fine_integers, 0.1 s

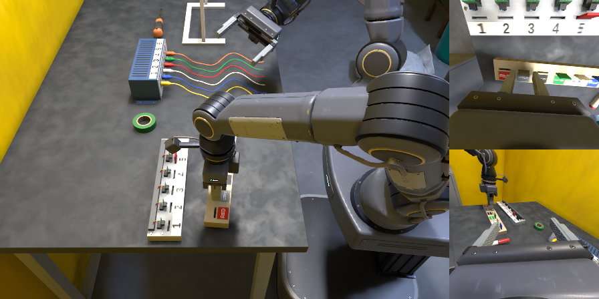R 441 -177 979, 55 82 -15, 81 -49 31, 110. L 456 184 851, 2 0 -100, 2 -100 0, 36. Camera 393 639 1517, 7 -65 -76, -99 -10 0
44137,-17717,97868,-16756,-12724,-17190,11000,45563,18382,85124,31410,270,248,3581

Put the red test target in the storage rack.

44151,-17711,97858,-16750,-12733,-17200,11000,45923,18040,86898,31410,340,242,3581
